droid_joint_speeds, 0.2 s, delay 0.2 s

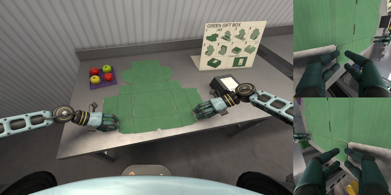R joints 45 75 -68 93 -52 69 -99, 401 -273 32, -11 72 -68, 9 -67 -73, 10, tips 19 -13 131, 19 13 131, -19 13 131, -19 -13 131. L joints 84 82 -121 126 -62 29 -71, 341 158 32, 10 -73 -68, 10 -67 74, 10, tips 19 13 131, 19 -13 131, -19 -13 131, -19 13 131. Torso joints 671. Base. Head 0 54. Camera 125 0 561, 59 0 -81, 0 -100 0

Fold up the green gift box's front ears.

[0.03, -0.02, -0.03, 0.07, -0.03, -0.05, 0.07, 0.91, 0.000, 0.000, 0.000, 0.000, 0.000, 0.000, 0.000, 0.000, 0.000, 0.000, 0.000, 0.000, 0.02, -0.10, -0.02, 0.01, -0.10, -0.07, 0.16, 0.91, 0.000, 0.000, 0.000, 0.000, 0.000, 0.000, 0.000, 0.000, 0.000, 0.000, 0.000, 0.000, -0.001, 0.000, 0.000, 0.00, 0.00, 0.00]
